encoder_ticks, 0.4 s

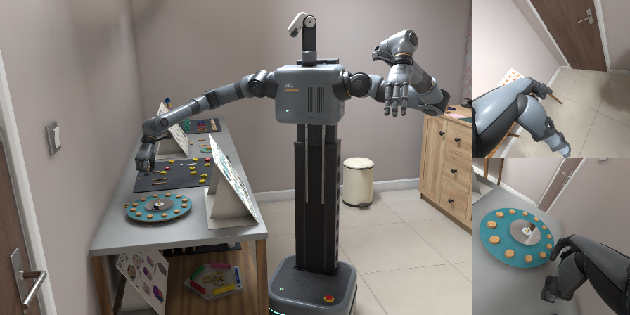R joints -26 71 18 89 91 -47 -28, 422 -635 114, 2 0 -100, 99 11 2, 18, tips 17 23 108, 26 72 110, 6 44 75, -13 40 67. L joints 13 75 24 127 77 -99 33, 476 375 451, 0 0 -100, -100 0 0, 96, tips 17 13 122, 29 -106 123, 6 -107 125, -18 -107 121. Torso joints 718. Base. Camera 1896 460 736, -87 -39 -30, -39 92 -5
1752,2853,2248,3065,3084,1513,1727,18,17,23,108,26,72,110,6,44,75,-13,40,67,2199,2904,2326,3495,2927,925,2429,96,17,13,122,29,-106,123,6,-107,125,-18,-107,121,718,0,0,2048

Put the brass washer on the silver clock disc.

1641,2829,2377,2999,3081,1508,1765,16,17,24,108,26,67,109,6,44,75,-13,40,67,2199,2904,2326,3495,2926,925,2429,96,17,13,122,29,-106,123,6,-107,125,-18,-107,121,718,0,0,2048
